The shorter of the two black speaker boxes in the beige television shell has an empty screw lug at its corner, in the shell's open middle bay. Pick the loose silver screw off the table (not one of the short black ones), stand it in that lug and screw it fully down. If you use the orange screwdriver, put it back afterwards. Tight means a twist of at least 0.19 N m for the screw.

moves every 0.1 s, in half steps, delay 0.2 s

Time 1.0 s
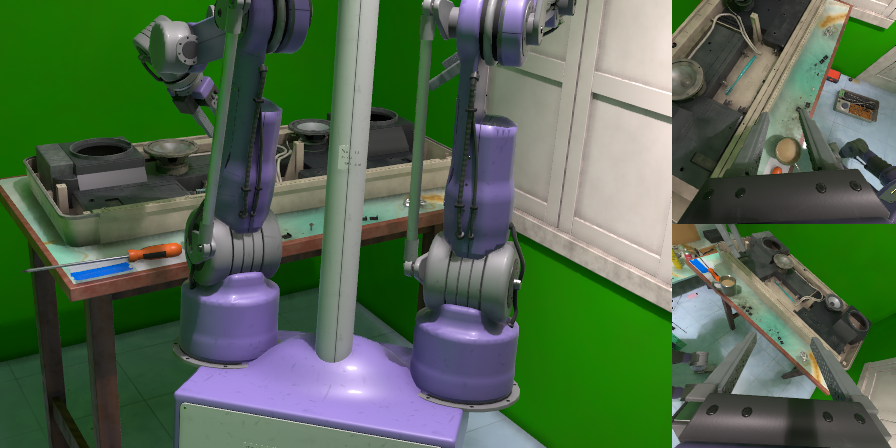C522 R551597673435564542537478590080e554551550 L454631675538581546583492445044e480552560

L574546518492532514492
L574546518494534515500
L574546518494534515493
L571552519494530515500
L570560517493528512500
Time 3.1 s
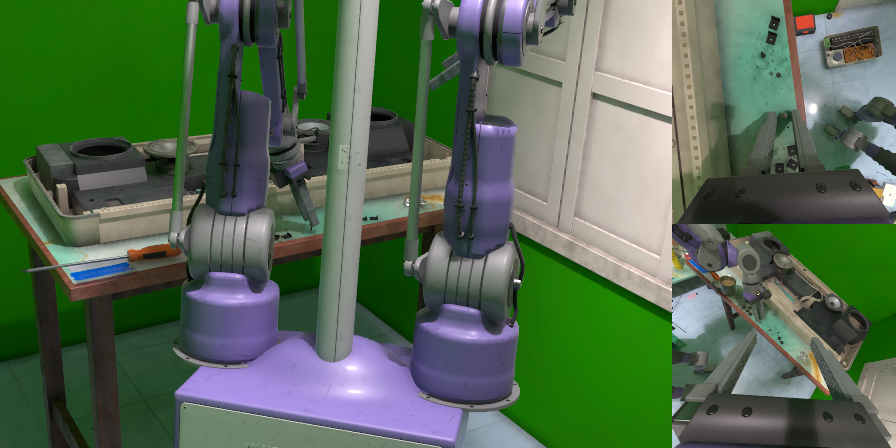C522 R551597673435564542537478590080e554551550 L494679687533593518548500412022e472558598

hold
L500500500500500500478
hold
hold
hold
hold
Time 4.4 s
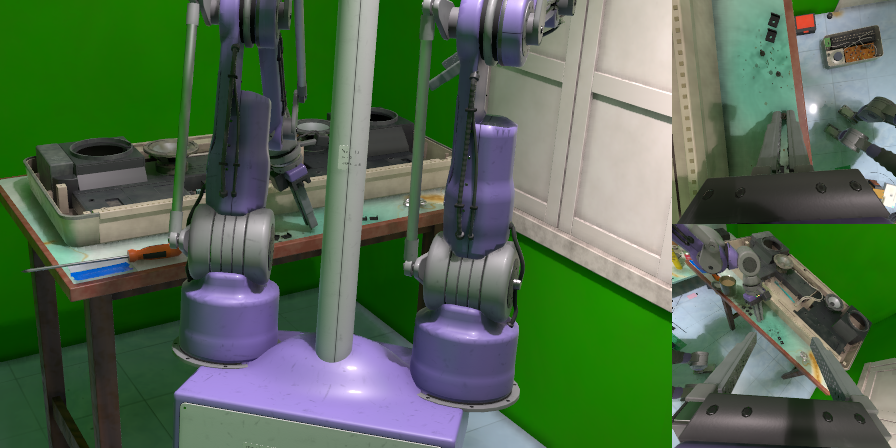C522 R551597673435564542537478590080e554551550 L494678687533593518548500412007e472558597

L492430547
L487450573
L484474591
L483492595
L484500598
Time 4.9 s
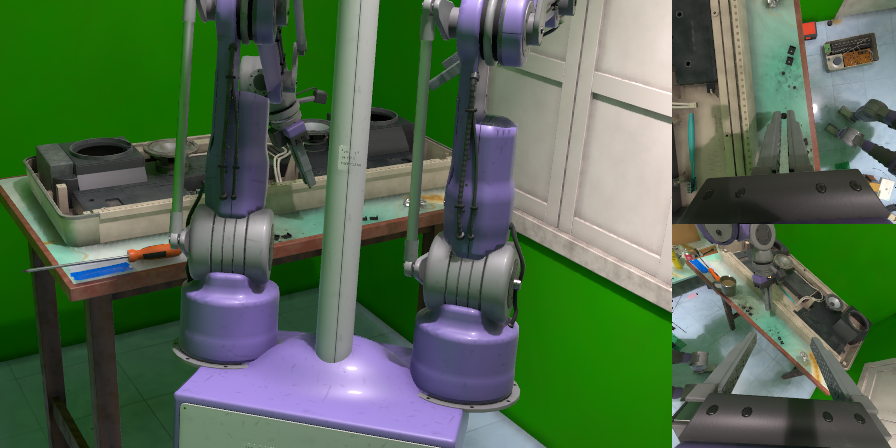C522 R551597673435564542537478590080e554551550 L492659697533593518548500412007e471556594

L484502598
L482502597
L483508592
L488530569
L493554542
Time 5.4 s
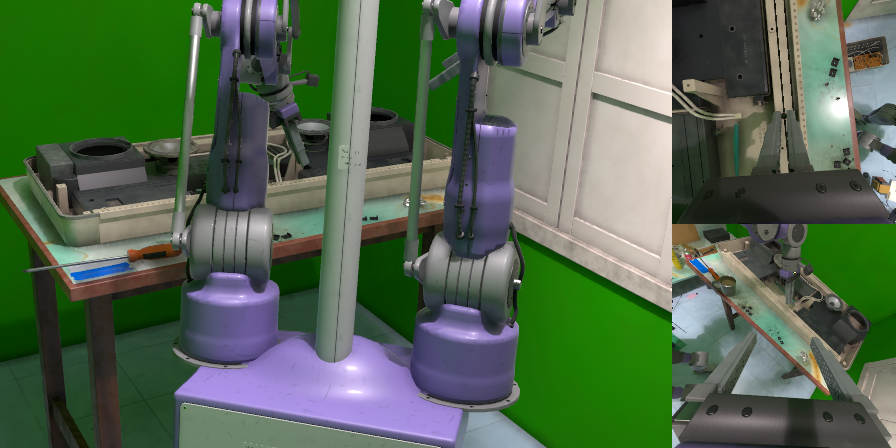C522 R551597673435564542537478590080e554551550 L488658723533593517548499412007e470567614

L496560519
L498550506
L500528500
L501510498
hold
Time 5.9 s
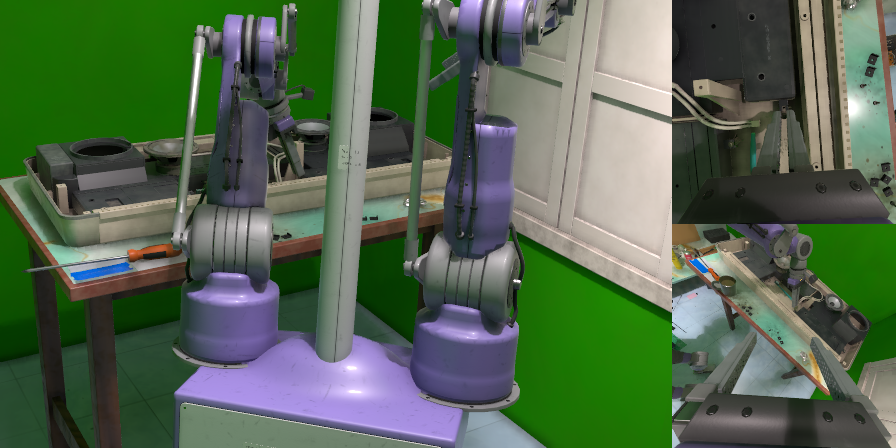C522 R551597673435564542537478590080e554551550 L486670733533593518548500412007e469576625

hold
hold
L506500505
L512502507
L514504508
L510506507
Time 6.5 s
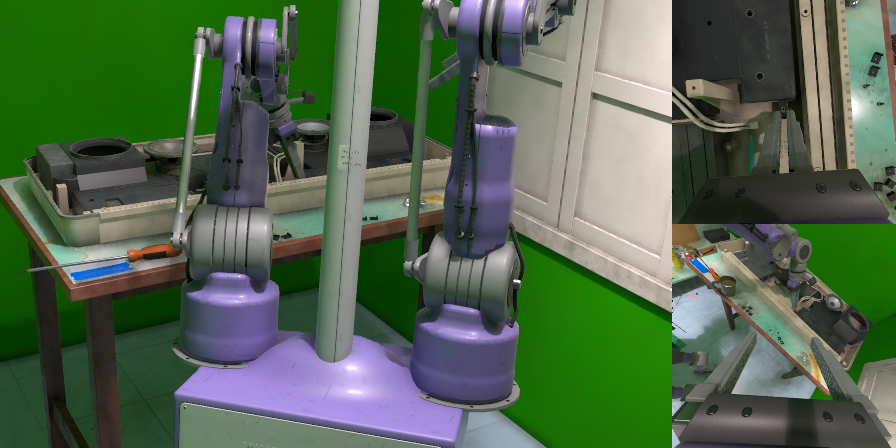C522 R551597673435564542537478590080e554551550 L487671734533593518548500412007e469577625

hold
hold
hold
L500502500
hold
L500504500
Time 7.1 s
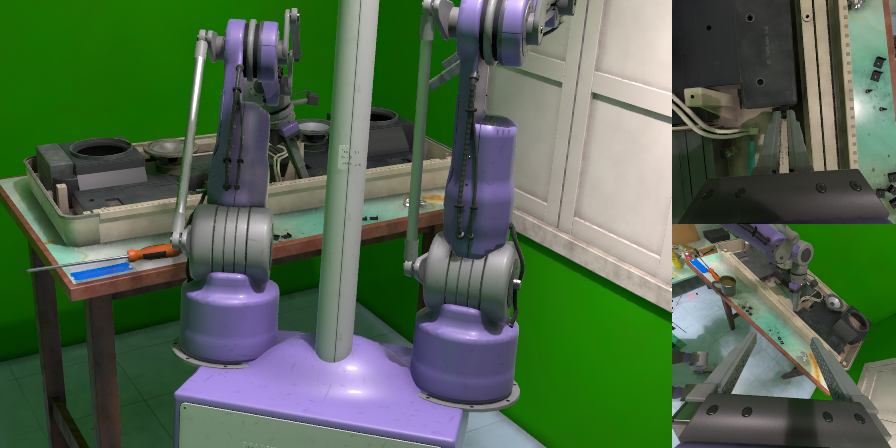C522 R551597673435564542537478590080e554551550 L488672735533593518548500412007e470578627

L500506500
L500506500
L500506500
L500506500
hold
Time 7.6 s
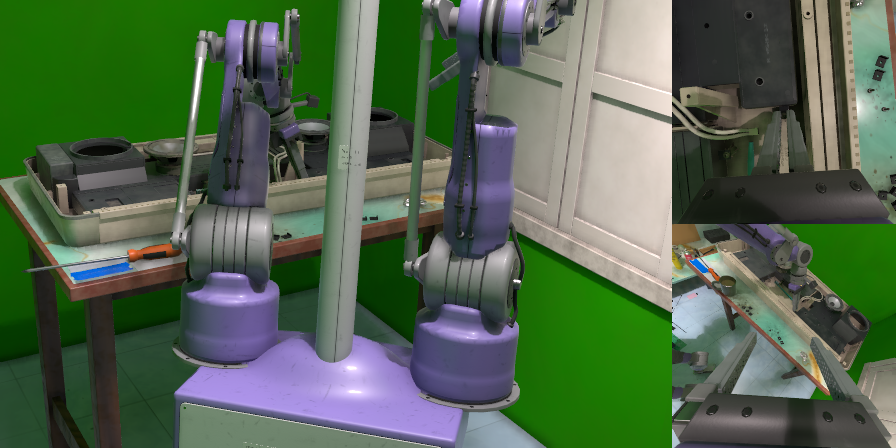C522 R551597673435564542537478590080e554551550 L488673735533593518548500412007e470579627

L500502500
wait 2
L500502500500500500514
L500502500500500500511
hold
L500500500
hold
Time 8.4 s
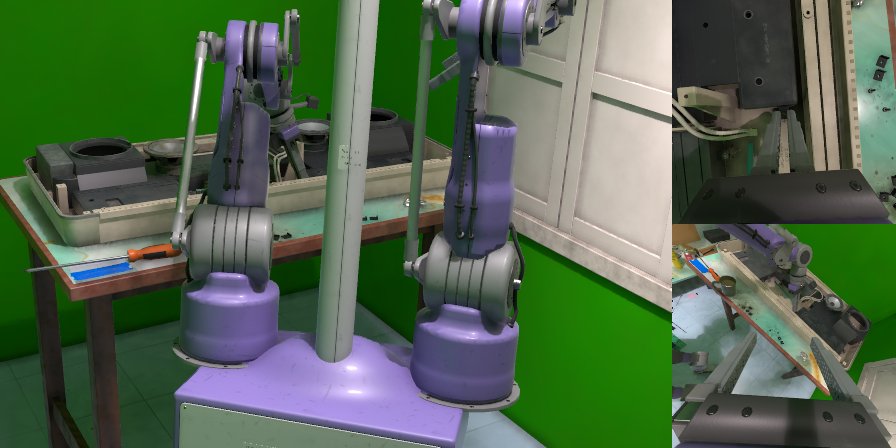C522 R551597673435564542537478590080e554551550 L488674735533593518548500412016e469579627

hold
hold
hold
L500470500
L498436499499500502504
L493414490
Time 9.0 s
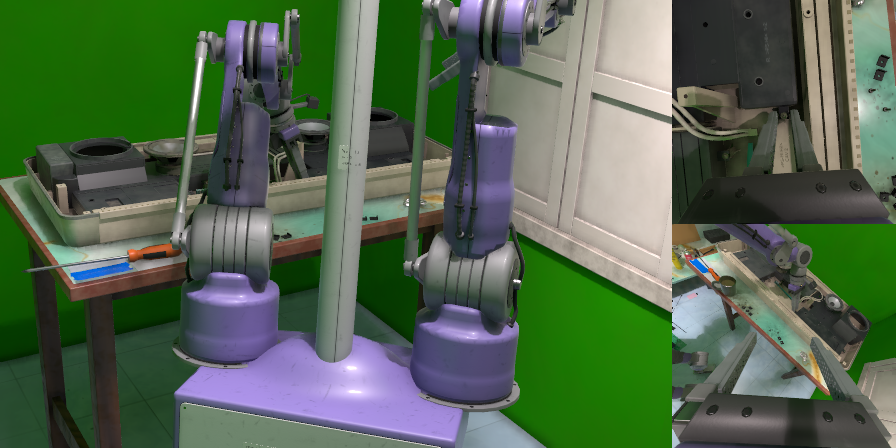C522 R551597673435564542537478590080e554551550 L488673735533593518548500412018e470579627

L484412478498500506506
L467434455494502511500
L449460431492502517503
L438480416490500520500
L436490412489500522500
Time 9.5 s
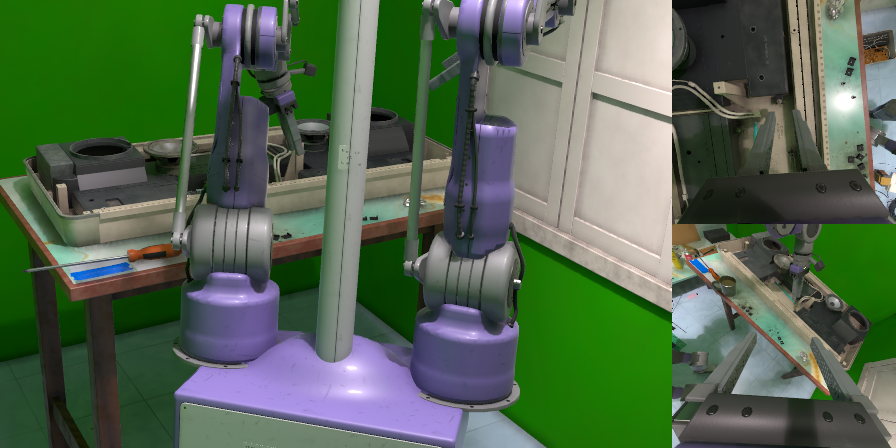C522 R551597673435564542537478590080e554551550 L483654728528595515547500412027e469571619

L435494413489502522500
L435494413489502522504
L435494411487500520500
L434494412487500520503
L434494412489502522500
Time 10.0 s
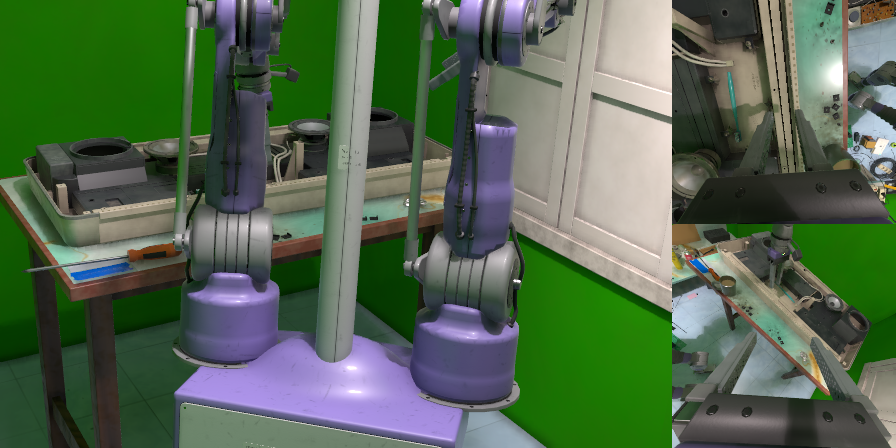C522 R551597673435564542537478590080e554551550 L466651705509599506547501411031e469561603

L434492412488502523500
L434492412488500523500
L435492413489500522504
L435492413489502522500
L435490413488502523503
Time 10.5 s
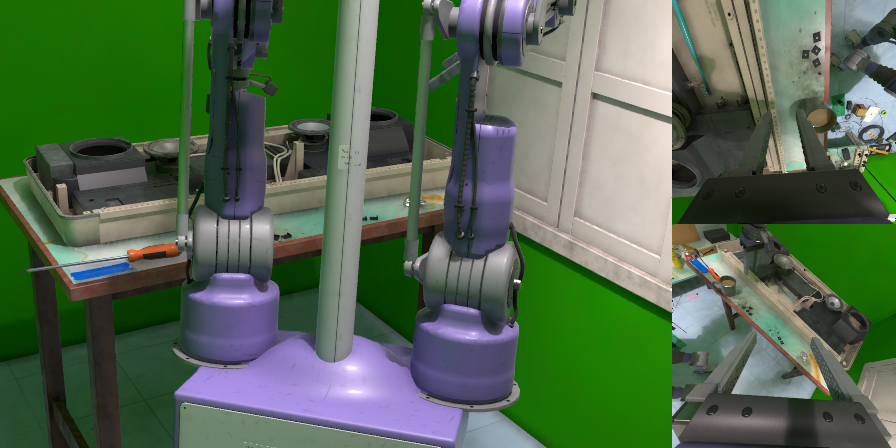C522 R551597673435564542537478590080e554551550 L449649681489599495546501411038e469554588

L436490412488500523500
L435492413489500522500
L435500413487502520500
L438512420488502519500
L453542442492500514500
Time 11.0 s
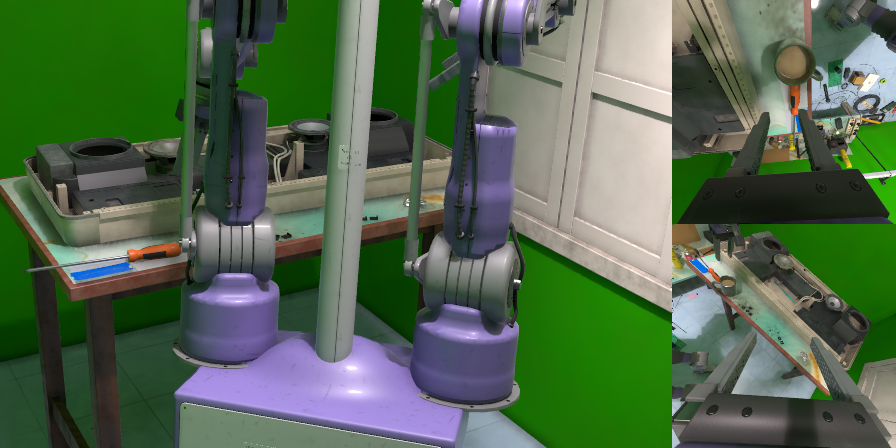C522 R551597673435564542537478590080e554551550 L431647657470594486545501411041e471552573

L470566467496500509503
L482568487
L491556496
L497532498
hold
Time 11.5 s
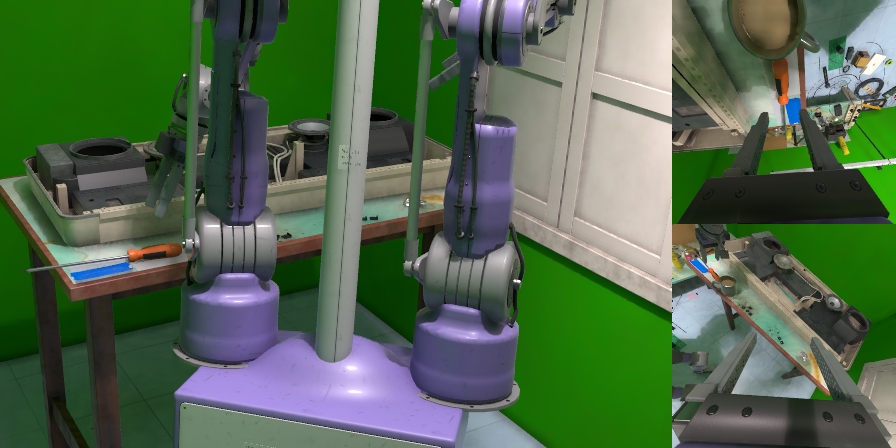C522 R551597673435564542537478590080e554551550 L422660646462591481544500410044e471552573

hold
hold
hold
L500526503500502500500
L500552503500506500497
L500564503500506500500
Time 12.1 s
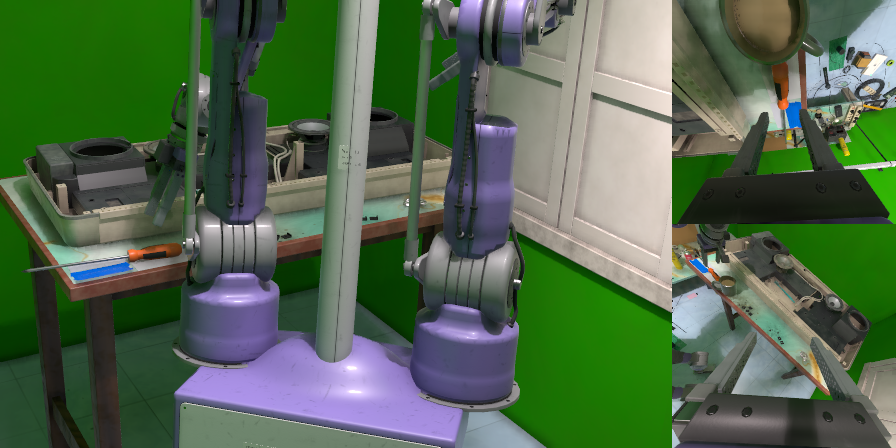C522 R551597673435564542537478590080e554551550 L422662646462591481544500410044e471552576

L502566501500504500500
L502558501
L502544501
L502524501
hold
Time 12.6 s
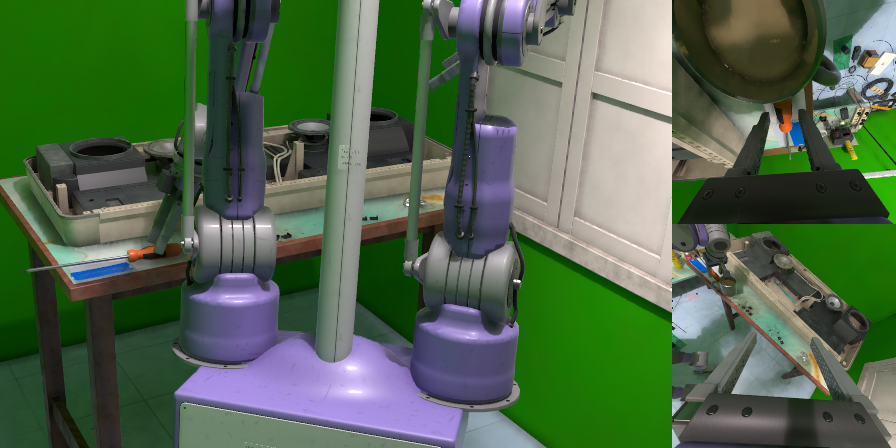C522 R551597673435564542537478590080e554551550 L422678647461590483541500409041e468555589

hold
L501500498
L500500500501500498460
hold
hold
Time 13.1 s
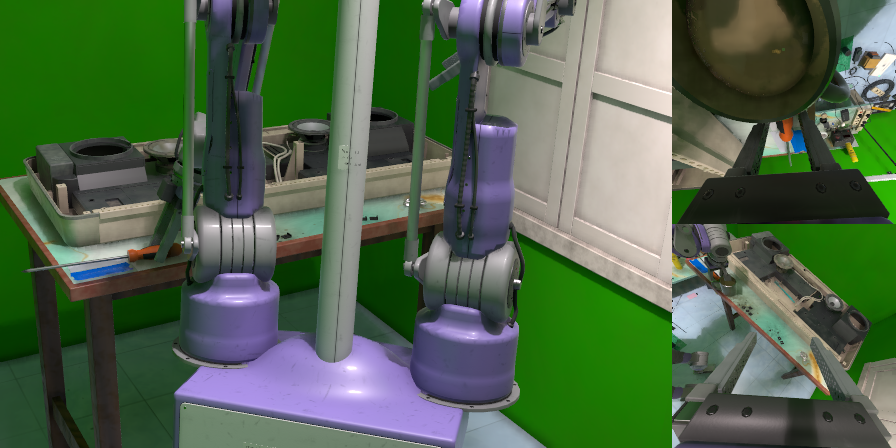C522 R551597673435564542537478590080e554551550 L422681647461590483541500409041e467556592

hold
hold
hold
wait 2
L499470502
L499436502
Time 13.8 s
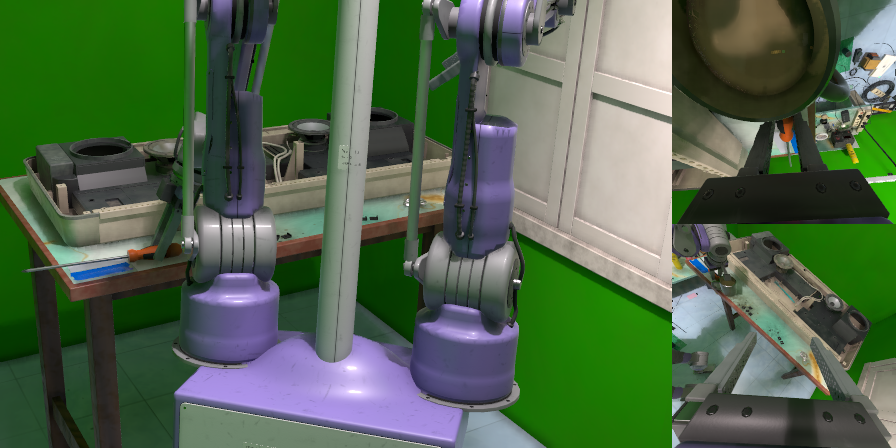C522 R551597673435564542537478590080e554551550 L422681647462591483541500409025e467555591

L499412502
L499400504
L504396508500500500500
L513398510502500497500
L534406515507498490500
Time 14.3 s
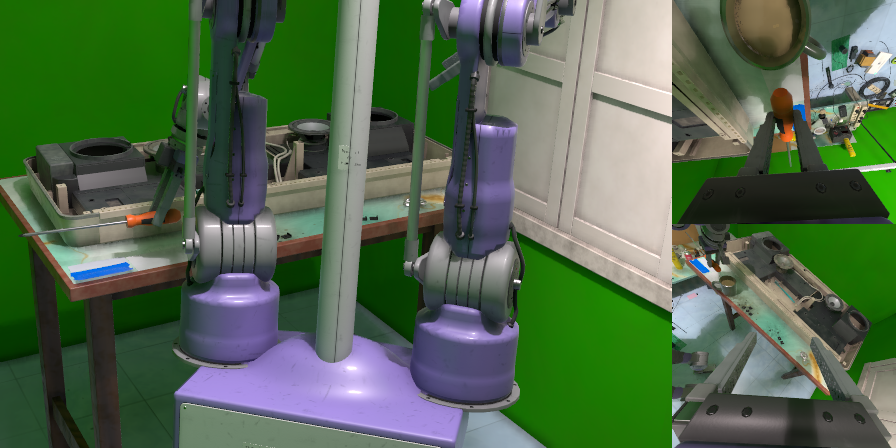C522 R551597673435564542537478590080e554551550 L422661648462591483541500409025e470552577

L554414521512496484500
L568422526513496480500
L574426528514496478500
L577428531514494478500
L578430529517494478500
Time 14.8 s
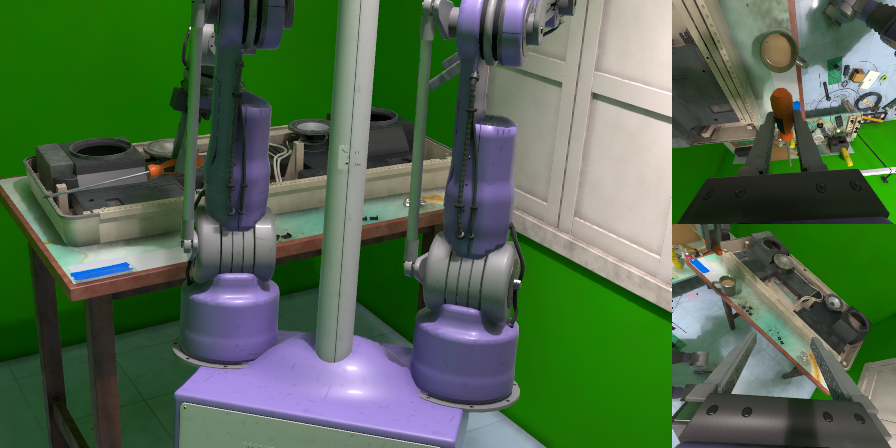C522 R551597673435564542537478590080e554551550 L434637653474596490543503410025e474551562

L580430530518494476500
L580432530517494475500
L583434533518494473500
L585440537520494470500
L586446535520494470500
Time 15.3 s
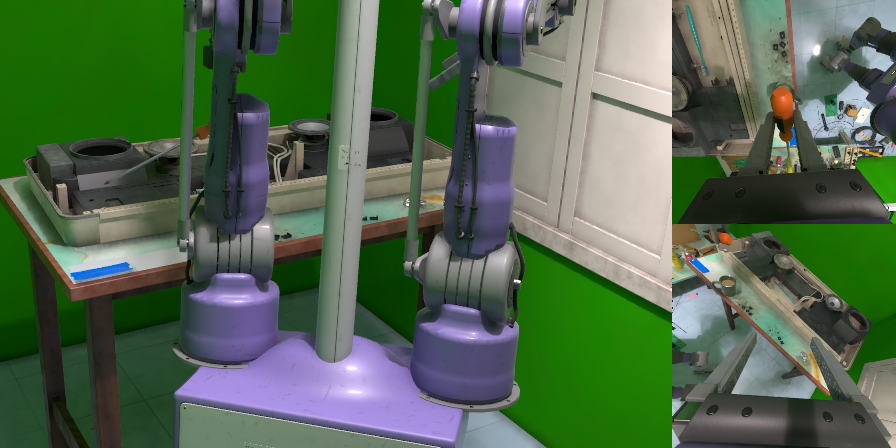C522 R551597673435564542537478590080e554551550 L455619661495600504549506413025e474552556

R497502500500500503492 L582454534520494470500
R486512505505506514500 L580462533521494468500
R474522508508510526485 L577468534521492468500
R470526507510512530500 L575476534523492470500
R471526508509512532492 L573482533523494470500
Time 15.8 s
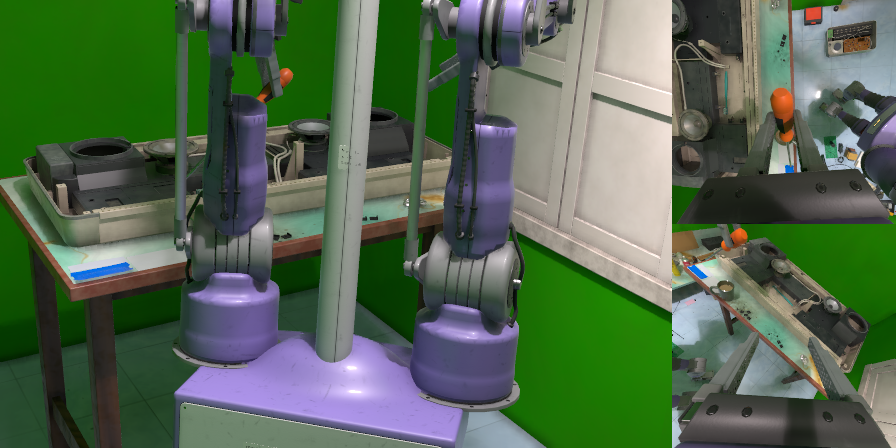C522 R549599674432558545541479589066e554551549 L477606670521595523556508418025e473552553

R470526510509512532500 L570486533521494468500
R470528510510512533492 L569488532520494470500
R471528508510514533500 L569488532520492470500
R472526507509514532492 L567486531523492470500
R471526508509512532500 L568486529523494470500
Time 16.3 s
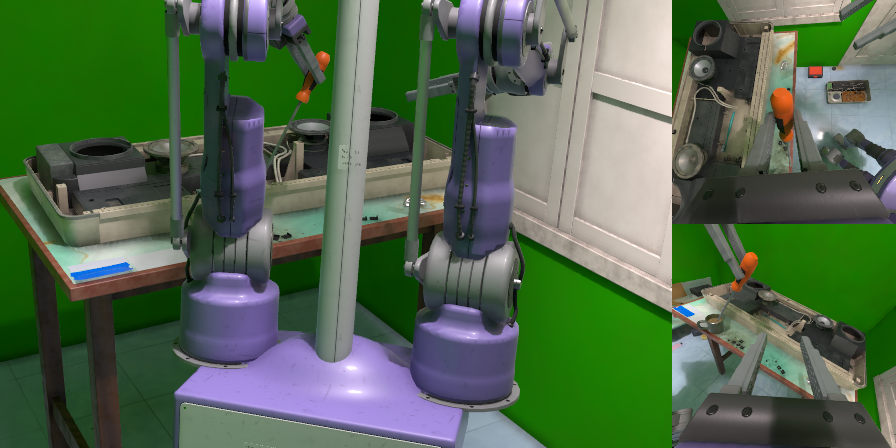C522 R541606676425532557556486582049e554551549 L496601678542580542563507423025e471552549

R471526508510512530493 L568486529520494470500
R474526508510512530500 L567486531520492470500
R473524509508510529500 L564486531520492470500
R465514523504506518500 L559488527521494473500
R455506539501502506494 L550488523518496476500
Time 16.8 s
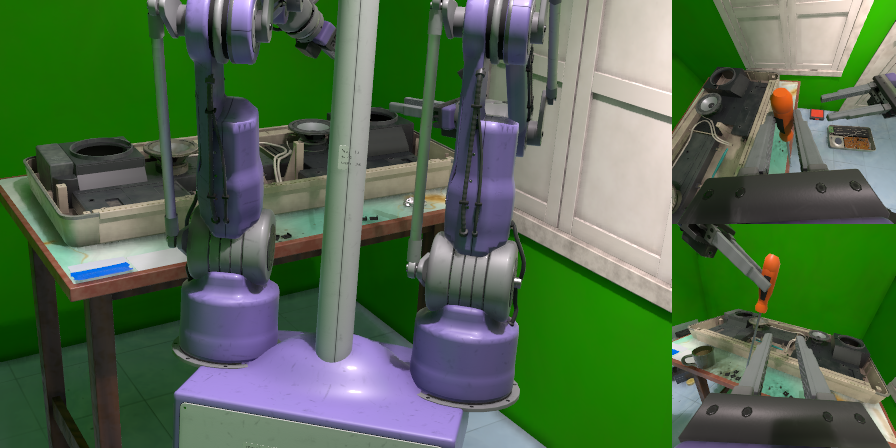C522 R533613678426505568568497574034e557552555 L514597686558557559570503429025e468553546

R453502545 L530494513511498486500
R457500543500500500494
R465500533
R471500525 L500500500
R482500517
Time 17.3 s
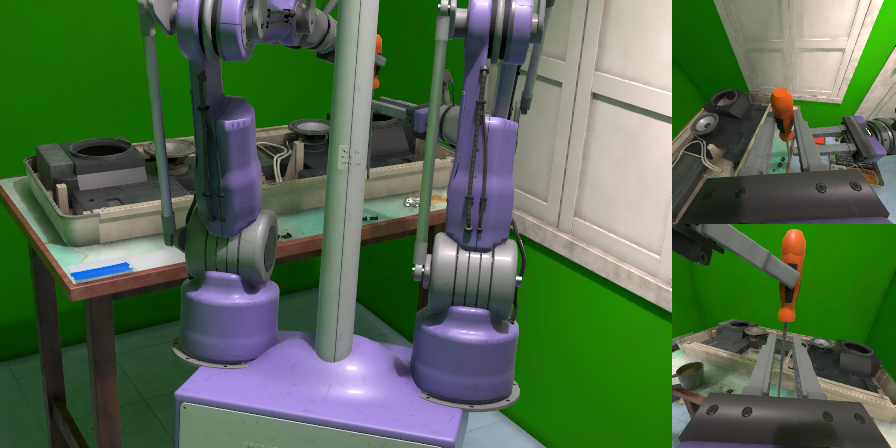C522 R522614688427500569569500573022e558554565 L523595690563542565572500431025e466552548

R490500510
hold
R500498500500500500497
R500498500500500500497
R500500500
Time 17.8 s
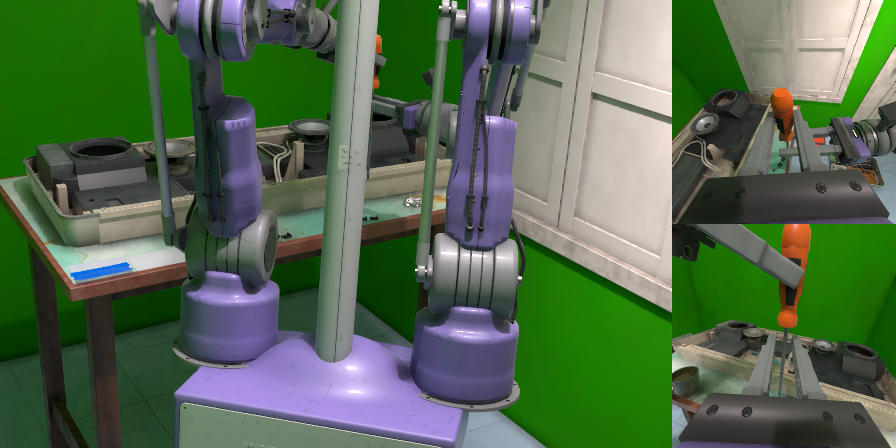C522 R519614692428500569569500572022e558555568 L523595690563542565572500431025e466552548

hold
hold
hold
R500500500500500500481
hold
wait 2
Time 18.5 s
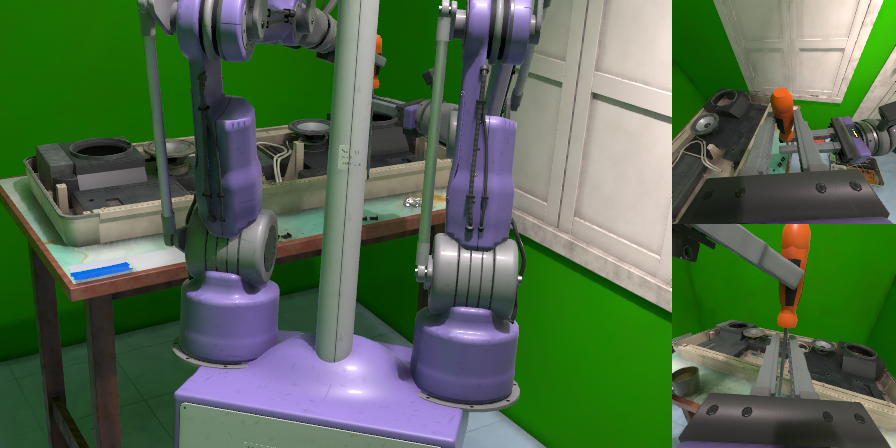C522 R519614692428500569569500572005e558555568 L523595690563542565572500430025e466552548

hold
hold
L500500500500500500515
L500500500500500500512
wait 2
L500502500494500505500
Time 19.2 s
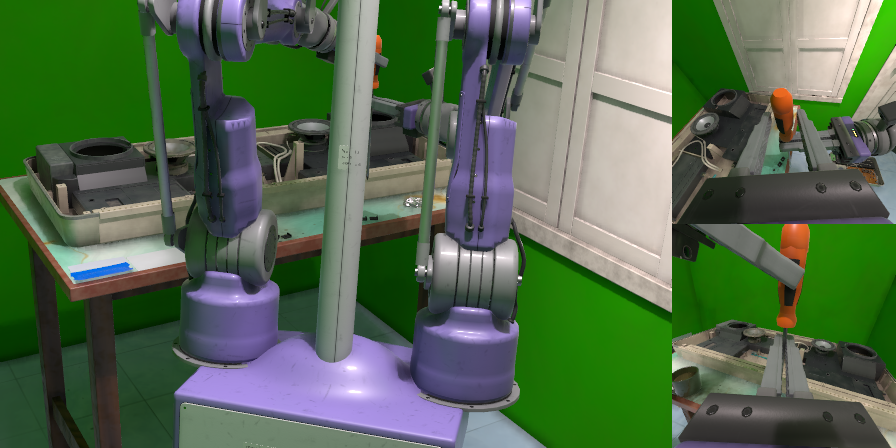C522 R519614692428500569569500572004e558555568 L523595690563543565572500430037e466552548

L502506501484500515500
L502508501476500525500
L500510500472500527500
L498510499472498527500
L498508499472498527500
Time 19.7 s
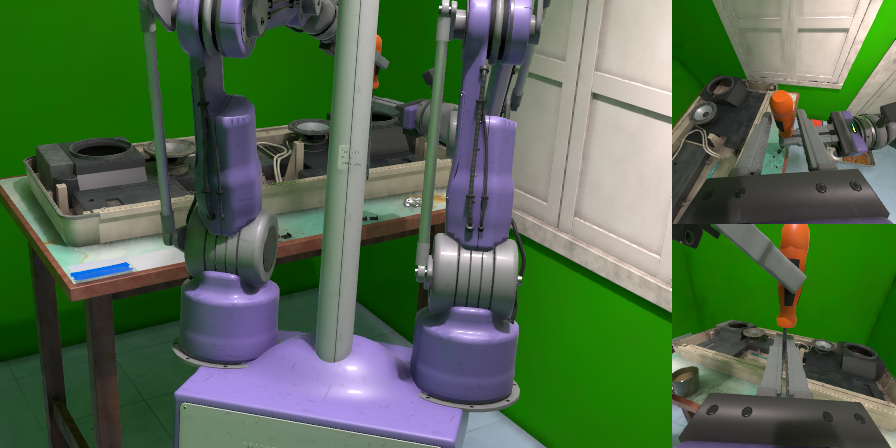C522 R519614692428500569569500572004e558555568 L523596690557558559572500430037e465552551

L498508499472500527500
L498508499472500527500
L498508499472500527500
L498506499472500527500
L498506499472500527500
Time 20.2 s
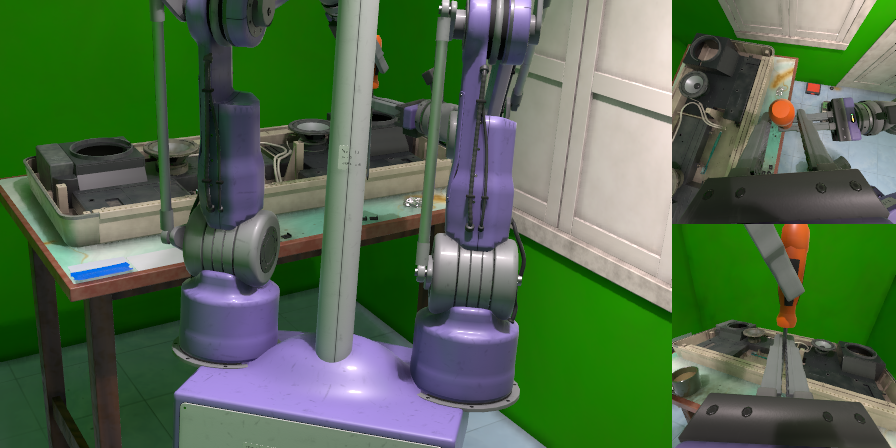C522 R519614692428500569569500572004e558555568 L523598690539583541572500431037e467551564

L500506497472502527500
L498504496472500527500
L498504496472500527500
L497504498472500527500
L497504498472500527500
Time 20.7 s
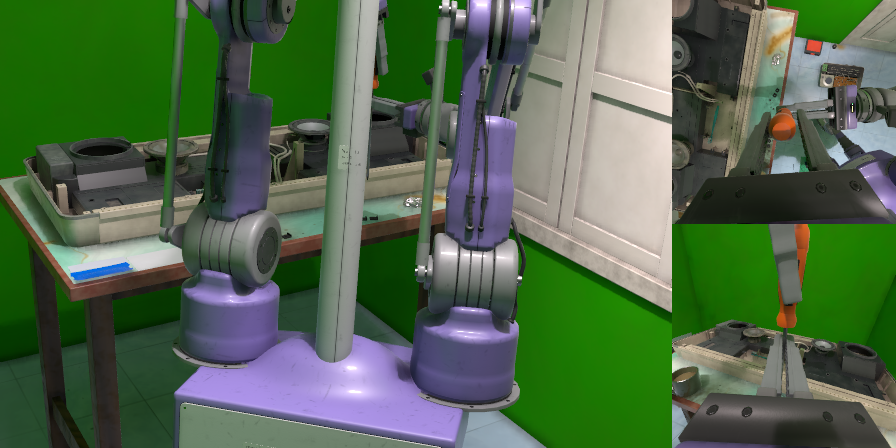C522 R519614692428500569569500572004e558555568 L522600689516597517572500431037e473553582

L497502498480500520500
L500500497490500510500
hold
hold
hold
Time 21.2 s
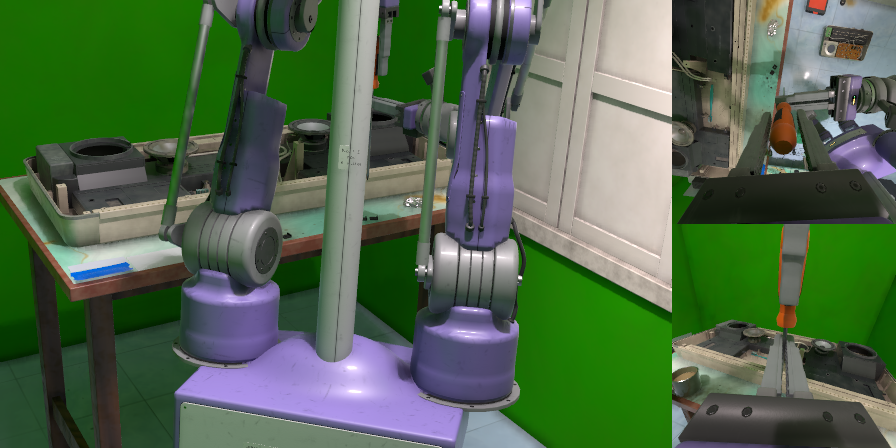C522 R519614692428500569569500572004e558555568 L522600689500600500572500431037e481559597

L500502503500500500463
hold
L500500500
hold
hold
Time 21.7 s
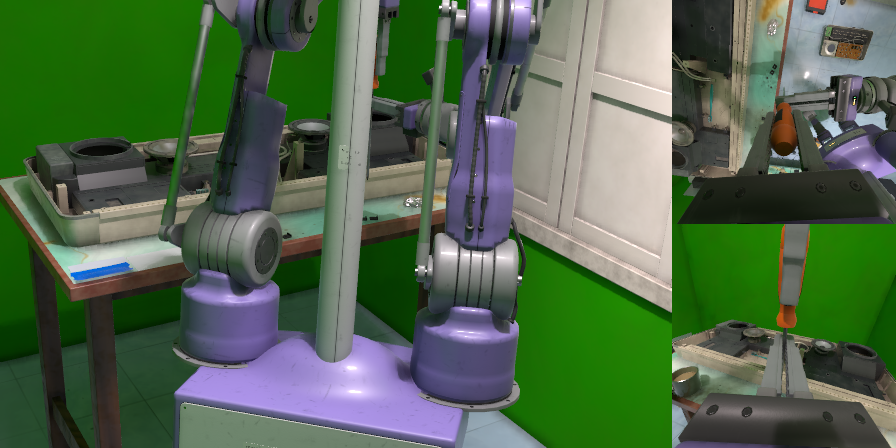C522 R519614692428500569569500572004e558555568 L522600689500600500572500431026e481559598

hold
hold
hold
R500500500500500500522
hold
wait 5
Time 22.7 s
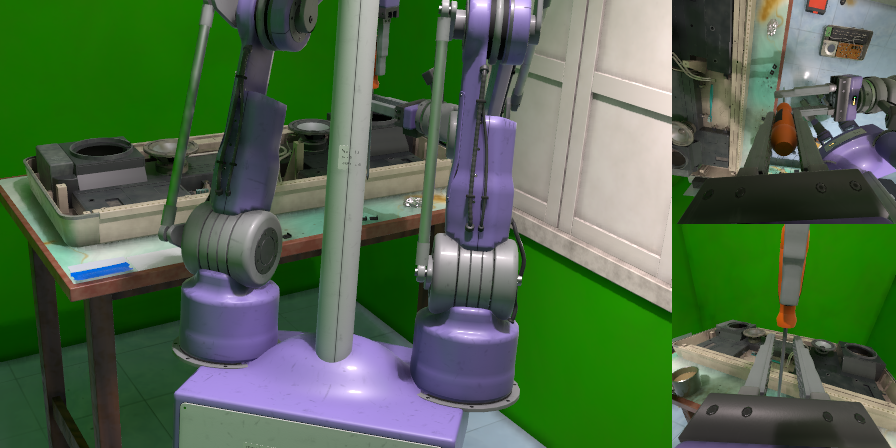C522 R519614692427500569569500573026e558555568 L522600689500600500572500431026e481559598

hold
R521500478500500500503
R547500455500500500506 L495500504
R562500441 L477502520501492498500
R563500440 L456504545503484500500
R551500449 L436506565504476498500
R539500462 L426508574504474498500
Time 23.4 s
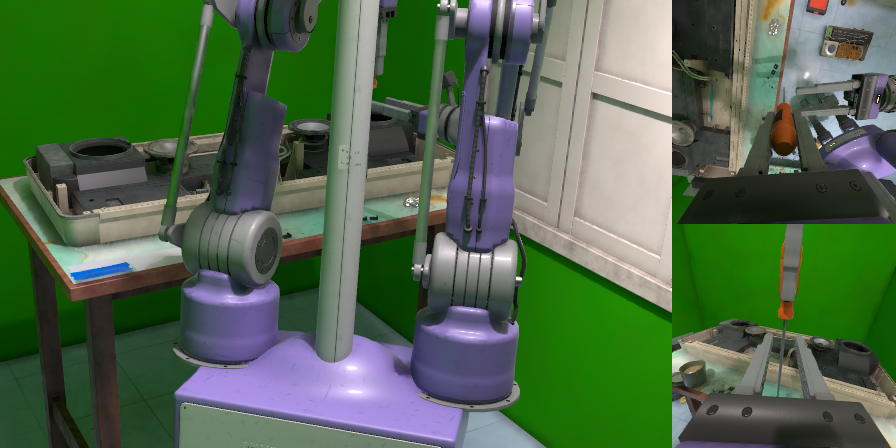C522 R527614684428500569569500572032e558553563 L520601690500600500574500432026e480559598

R521500478 L422510576506472499500
R508500493500500500503 L422510576506472499500
L424508578506472499500
L426512577506474499500
R500500500 L441530571506478499500
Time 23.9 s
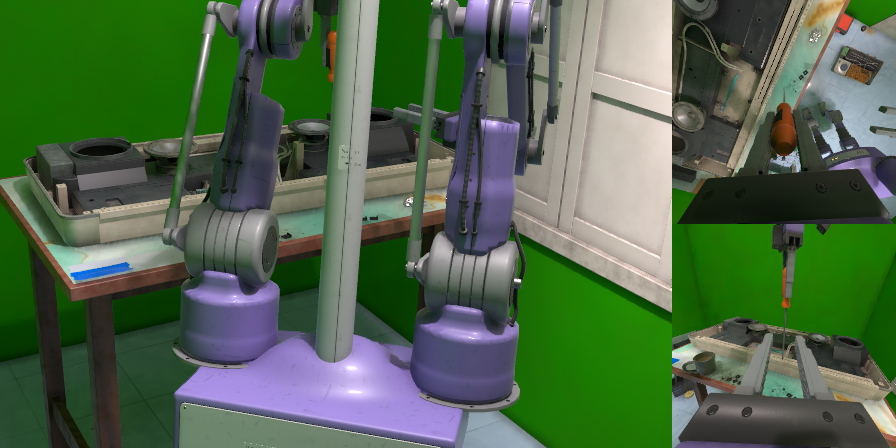C522 R536614675428500569569500572033e557552557 L501603709501600504588501452026e478566611

L459548561503484500500
L481554546502492501500
L495548529
L502528514
hold
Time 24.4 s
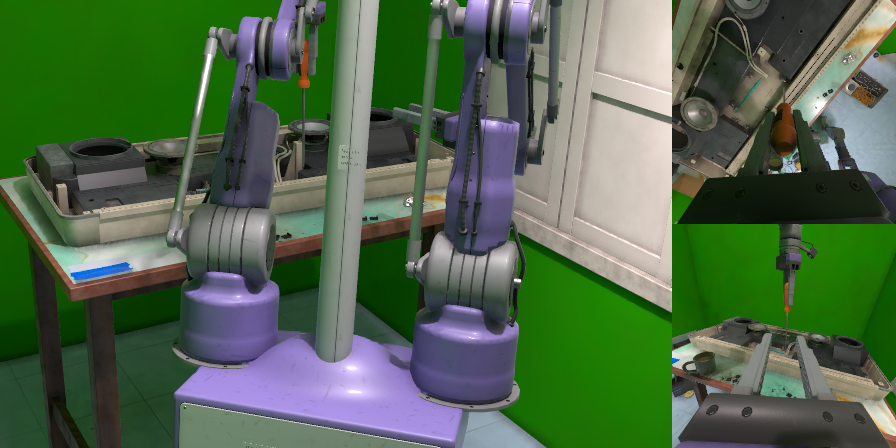C522 R536614675428500569569500572035e557552557 L487612727501600507595501468026e476577625

hold
hold
hold
L504504508
L505506516
L503508512
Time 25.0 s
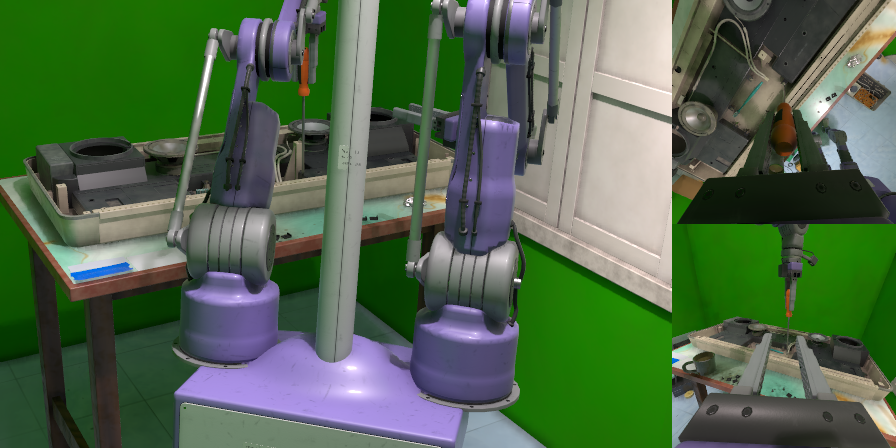C522 R536614675428500569569500572035e557552557 L487616728501600508595502468026e476578625

L502508504
L500508500
L500508500
L500506500
hold
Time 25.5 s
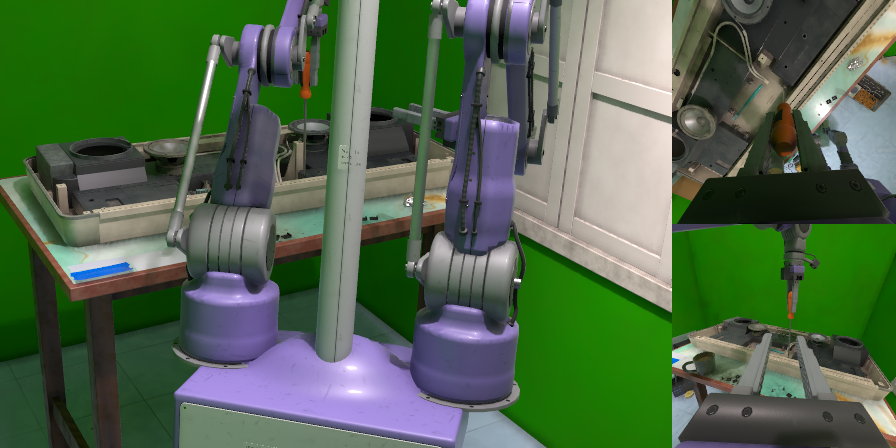C522 R536614675428500569569500572035e557552557 L488618731501600508595502468026e476580628

hold
L500506500
L499508502
hold
hold
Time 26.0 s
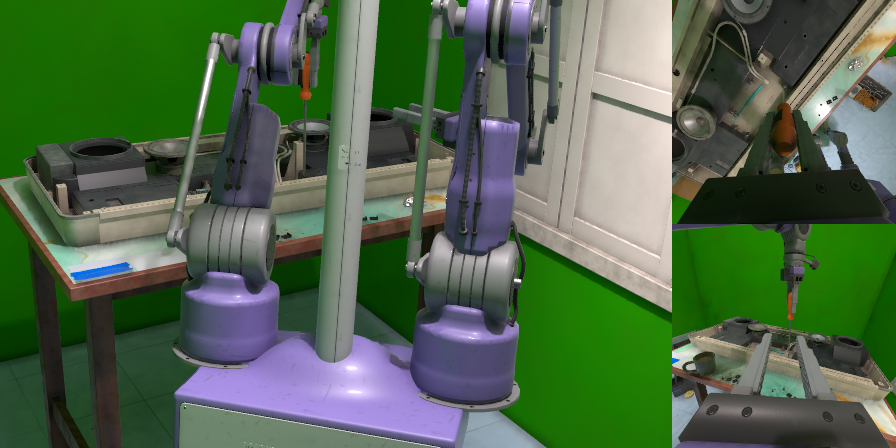C522 R536614675428500569569500572035e557552557 L488618730501600508595502468026e476579627

hold
L500508503500546503500
L500510503500592507500
L500510503500612510500
L500510503500614510500
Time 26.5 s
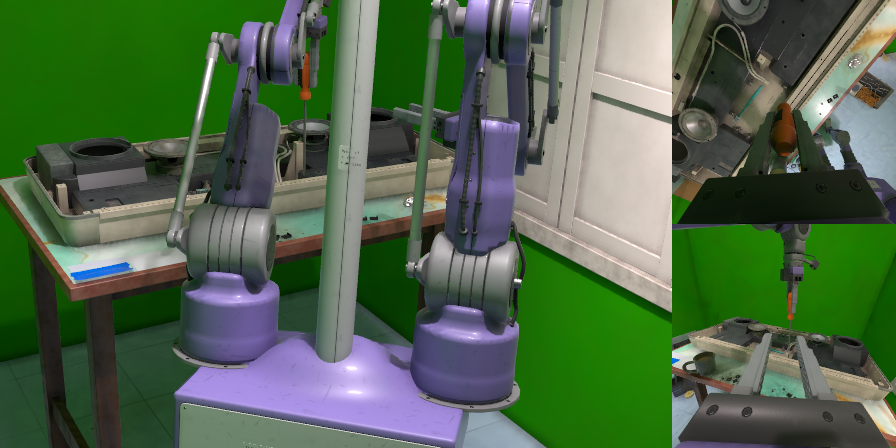C522 R536614675428500569569500572035e557552558 L488618730501600508590503457026e476579627

L500510503498616509500
L500510503498616509500
L500510503500616507500
L500510503501616508500
L500510503501616508500
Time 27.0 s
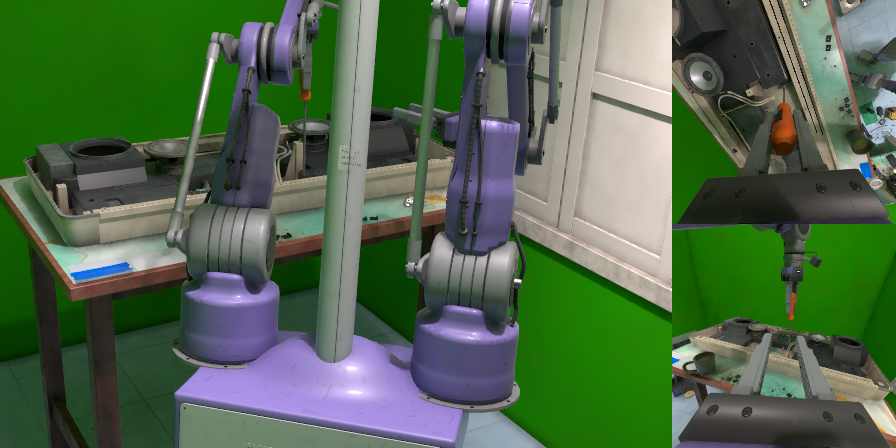C522 R536614675428500569569500572035e557552557 L488618730501600508509508401026e476579627

L502510504498614509500
L502510504498614509500
L500510503500616507500
L502510501500616507500
L502510501500616507500
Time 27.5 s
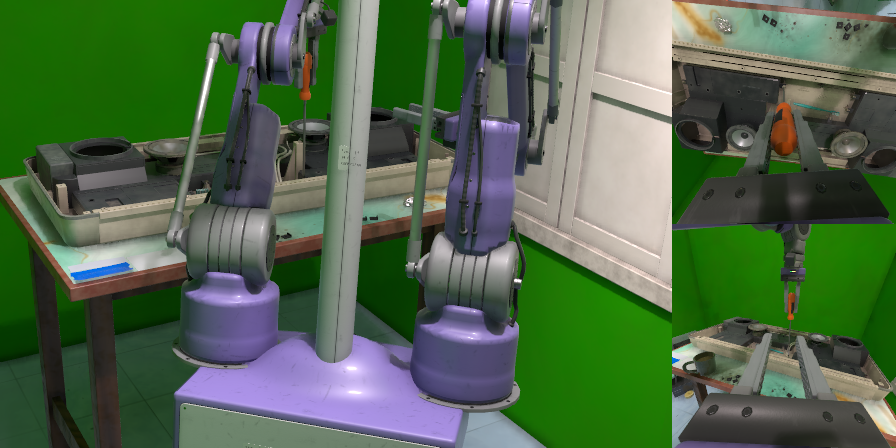C522 R536614675428500569569500572035e557552557 L488618730500600508419505442026e476579627

L503510502498616509500
L502510504498616509500
L500510503498616509500
L500510503500616507500
L502510501500614507500
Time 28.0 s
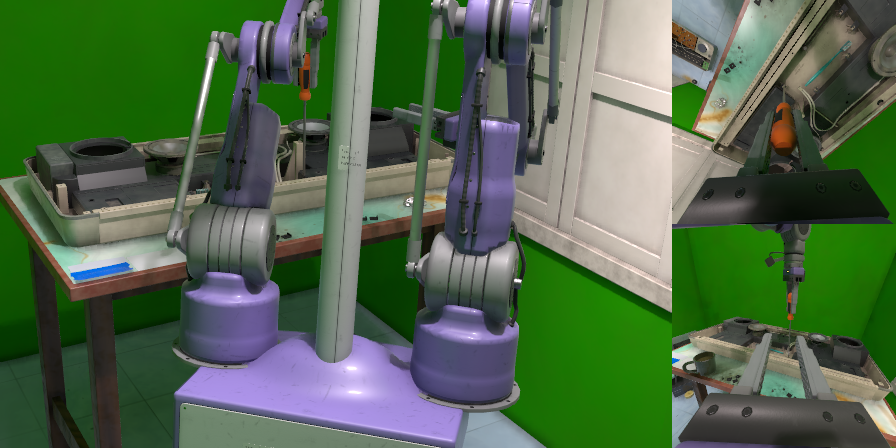C522 R536614675428500569569500572035e557552557 L488618730500600508409497541026e476579627

L502510501498614509500
L502510501498616509500
L500510503498616509500
L500510503498616509500
L500510503498616509500
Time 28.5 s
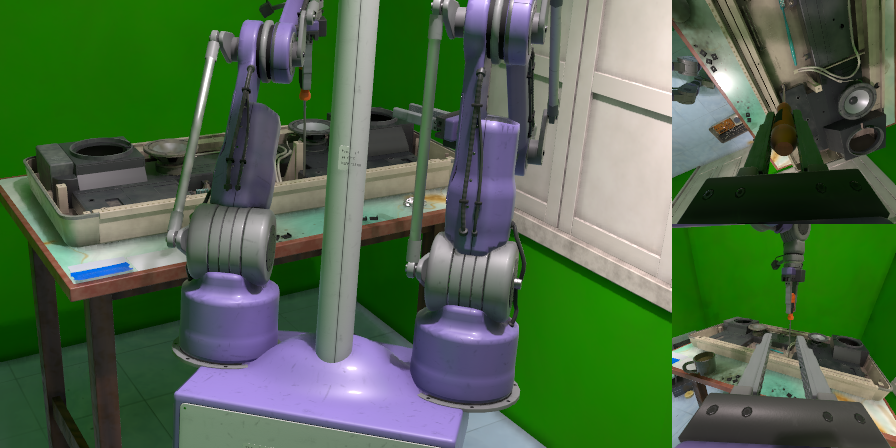C522 R536614675428500569569500572035e557552557 L488619730501600509489491599026e476578626

L500510503498616509500
L500510503498616509500
L499510502498616509500
L500510500498608509500
L502510501499568504500
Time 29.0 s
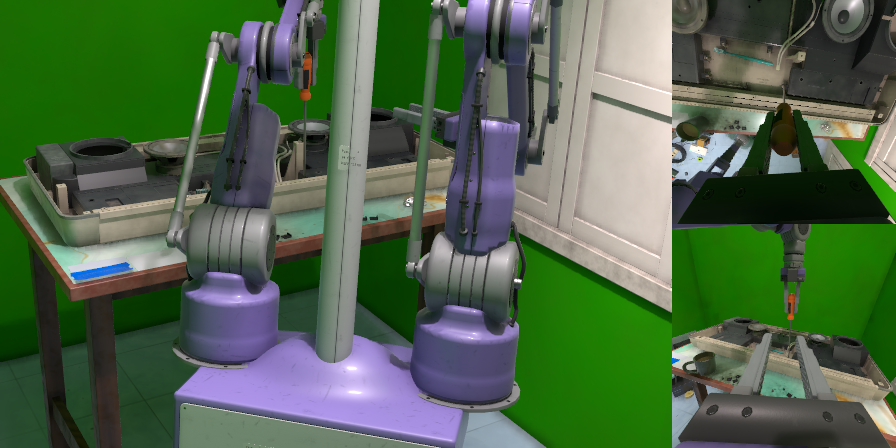C522 R536614675428500569569500572035e557552557 L488619730501600508581494559026e476579627

L500510503499528502500
hold
hold
L500502503
L500496503498494499500
